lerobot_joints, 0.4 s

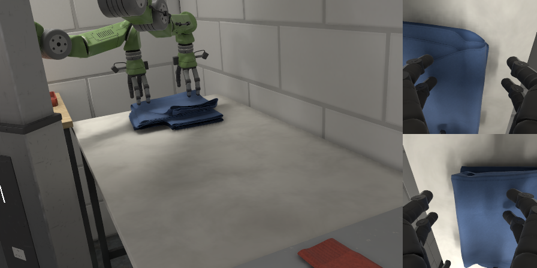R joints -12 37 22 27 157 95 -67, 659 -54 87, 9 11 -99, -64 -75 -14, 104, tips 19 -60 147, 18 60 147, -18 60 147, -18 -60 147. L joints -16 -4 52 49 140 119 25, 511 77 82, 0 0 -100, 65 76 0, 104, tips 19 60 147, 18 -60 147, -18 -60 147, -18 59 147. Torso joints 802. Base. Camera -718 -906 452, 81 48 -33, 48 -87 -9
{"right_j1.pos": -11.9, "right_j2.pos": 36.8, "right_j3.pos": 21.6, "right_j4.pos": 27.3, "right_j5.pos": 156.6, "right_j6.pos": 94.6, "right_j7.pos": -66.9, "right_grip.pos": 82, "right_thumb_x.pos": 18.9, "right_thumb_y.pos": -60.1, "right_thumb_z.pos": 146.9, "right_index_x.pos": 18.4, "right_index_y.pos": 59.9, "right_index_z.pos": 146.9, "right_middle_x.pos": -18.4, "right_middle_y.pos": 59.9, "right_middle_z.pos": 147.0, "right_ring_x.pos": -18.4, "right_ring_y.pos": -59.9, "right_ring_z.pos": 147.1, "left_j1.pos": -15.7, "left_j2.pos": -4.0, "left_j3.pos": 51.7, "left_j4.pos": 49.1, "left_j5.pos": 139.5, "left_j6.pos": 119.2, "left_j7.pos": 24.7, "left_grip.pos": 82, "left_thumb_x.pos": 18.6, "left_thumb_y.pos": 60.1, "left_thumb_z.pos": 147.0, "left_index_x.pos": 18.4, "left_index_y.pos": -59.7, "left_index_z.pos": 147.2, "left_middle_x.pos": -18.4, "left_middle_y.pos": -59.7, "left_middle_z.pos": 146.9, "left_ring_x.pos": -18.4, "left_ring_y.pos": 59.0, "left_ring_z.pos": 147.0, "t1.pos": 802.4, "forward.pos": 0.0, "left.pos": 0.0, "turn_left.pos": 0.0}

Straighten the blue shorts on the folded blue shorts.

{"right_j1.pos": -10.3, "right_j2.pos": 27.8, "right_j3.pos": 32.0, "right_j4.pos": 32.8, "right_j5.pos": 153.4, "right_j6.pos": 103.4, "right_j7.pos": -71.8, "right_grip.pos": 100, "right_thumb_x.pos": 18.5, "right_thumb_y.pos": -74.8, "right_thumb_z.pos": 146.5, "right_index_x.pos": 18.4, "right_index_y.pos": 73.9, "right_index_z.pos": 146.8, "right_middle_x.pos": -18.4, "right_middle_y.pos": 74.0, "right_middle_z.pos": 147.0, "right_ring_x.pos": -18.4, "right_ring_y.pos": -73.9, "right_ring_z.pos": 147.1, "left_j1.pos": -16.5, "left_j2.pos": -6.8, "left_j3.pos": 57.2, "left_j4.pos": 50.5, "left_j5.pos": 135.7, "left_j6.pos": 125.7, "left_j7.pos": 21.7, "left_grip.pos": 100, "left_thumb_x.pos": 18.6, "left_thumb_y.pos": 75.2, "left_thumb_z.pos": 146.5, "left_index_x.pos": 18.4, "left_index_y.pos": -73.7, "left_index_z.pos": 146.7, "left_middle_x.pos": -18.4, "left_middle_y.pos": -73.7, "left_middle_z.pos": 146.8, "left_ring_x.pos": -18.4, "left_ring_y.pos": 74.1, "left_ring_z.pos": 147.0, "t1.pos": 802.4, "forward.pos": 0.0, "left.pos": 0.0, "turn_left.pos": 0.0}
